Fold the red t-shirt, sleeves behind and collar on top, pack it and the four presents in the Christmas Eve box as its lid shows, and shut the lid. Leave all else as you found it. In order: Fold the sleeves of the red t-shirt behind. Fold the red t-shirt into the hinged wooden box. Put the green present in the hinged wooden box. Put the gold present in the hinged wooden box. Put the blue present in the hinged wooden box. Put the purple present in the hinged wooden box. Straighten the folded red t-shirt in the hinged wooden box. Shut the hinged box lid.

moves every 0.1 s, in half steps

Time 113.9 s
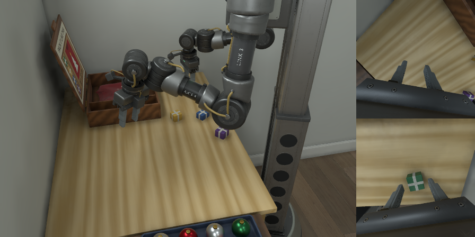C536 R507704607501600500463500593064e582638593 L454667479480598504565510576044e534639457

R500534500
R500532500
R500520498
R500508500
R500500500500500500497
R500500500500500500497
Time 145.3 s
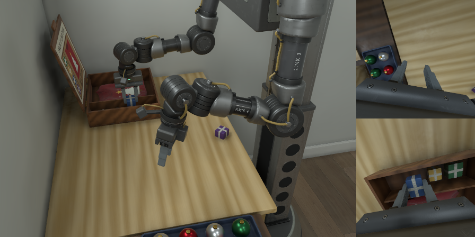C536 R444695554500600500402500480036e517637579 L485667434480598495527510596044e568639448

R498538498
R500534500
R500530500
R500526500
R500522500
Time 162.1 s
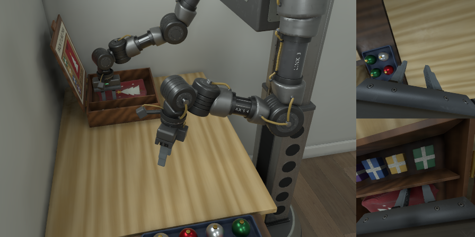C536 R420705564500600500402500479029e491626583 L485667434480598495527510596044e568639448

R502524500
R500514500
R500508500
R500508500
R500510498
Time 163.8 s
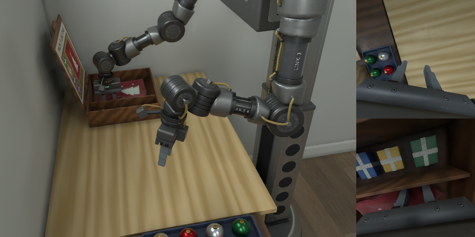C536 R419709567500600500402500479029e488625584 L485667434480598495527510596044e568639448

R499502514
R497502514
R499502514
R499502512
R499502512
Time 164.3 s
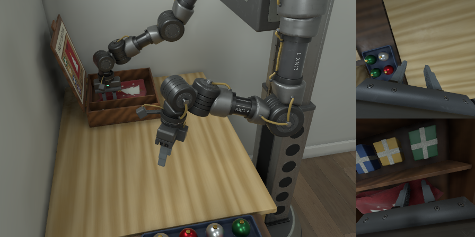C536 R419709570500600500402500479029e488625585 L485667434480598495527510596044e568639448

R497502512
R497502510
R499502506
hold
hold
R500496500
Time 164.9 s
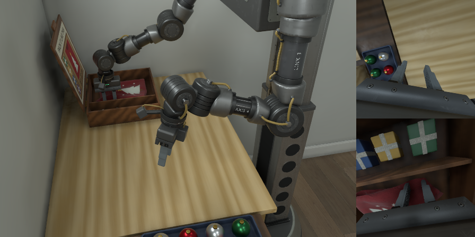C536 R418709571500600500402500479029e487624586 L485667434480598495527510596044e568639448

R502492500
R502488498
R502486496
R500482496
R502480496
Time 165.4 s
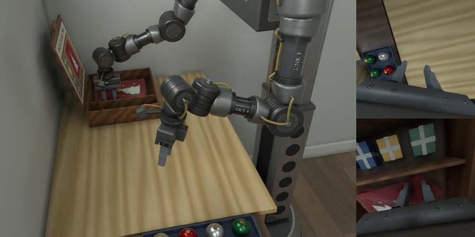C536 R419706571500600500402500479029e489625586 L485667434480598495527510596044e568639448

R501478494
R501478494
R502474496
R502472500500500502500
R503466506
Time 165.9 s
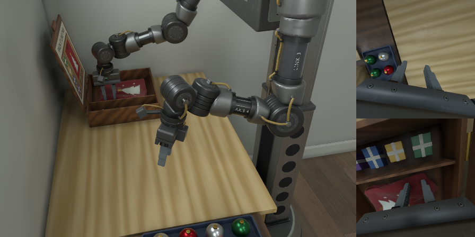C536 R419699570500600500402500479029e492627585 L485667434480598495527510596044e568639448

R503462512498500502500
R504458518498500504500
R504454520498500504500
R502452522498500504500
R502454524498500504500
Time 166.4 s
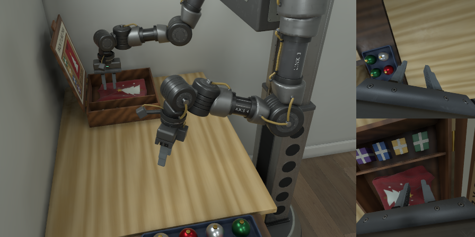C536 R420688574496600499402496479029e497630584 L485667434480598495527510596044e568639448

R502454524500500504500
R505454526501500506503
R503454528499502506500
R503456528498500504500
R503454528498500504500
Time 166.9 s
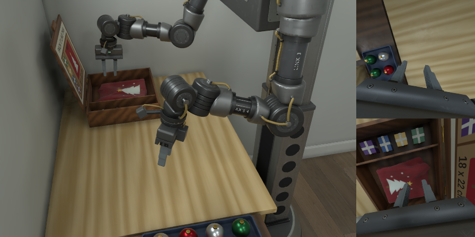C536 R421675582491600498403491480032e500631581 L485667434480598495527510596044e568639448

R503454530501500506500
R503454530501500506500e503502490
R503456528498500504500e501500492
R504472518e499500494
Re500500498
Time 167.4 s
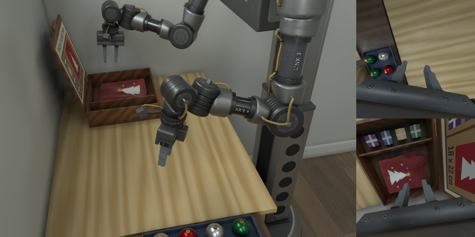C536 R421665588486599497403486480032e501631578 L485667434480598495527510596044e568639448

hold
hold
hold
hold
R491478495499502512503
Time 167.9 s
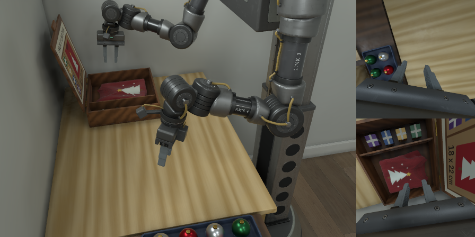C536 R421664588486599497403486480032e501631578 L485667434480598495527510596044e568639448

R481458488496502522500
R478448484496502524500
R478448482496502524500
R480450484494502525500
R481450486494504525503
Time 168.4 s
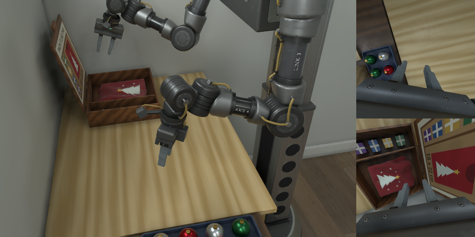C536 R416650584463593493409463483039e503631572 L485667434480598495527510596044e568639448

R481450486496504524500
R478448484496502524500
R478448484494502525500
R476446484494502523503
R474444484496502520500
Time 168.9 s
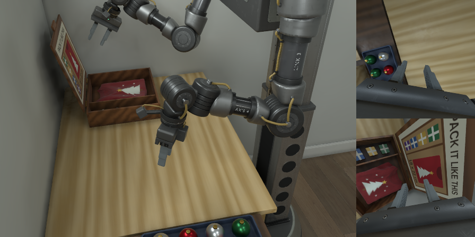C536 R410636580444583491418444487041e503630567 L485667434480598495527510596044e568639448

R472444483498502518500
R472442483498500518500
R472442485498500516503
R470442483498500516500
R470442483497500514500
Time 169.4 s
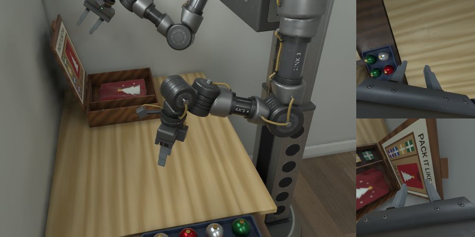C536 R402621576432573490428431489044e498628566 L485667434480598495527510596044e568639448

R470446485497500512500
R466454483497500512500
R462468484499500510500
R460480486501500506503
R458490486
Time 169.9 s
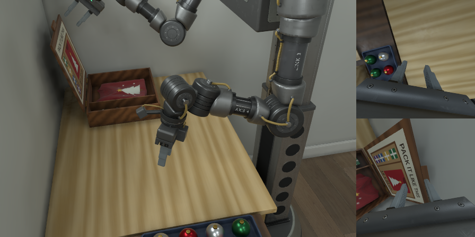C536 R393612572427567490434426490044e491625570 L485667434480598495527510596044e568639448

R456494484
R456498484
R460498484
R475498490
hold
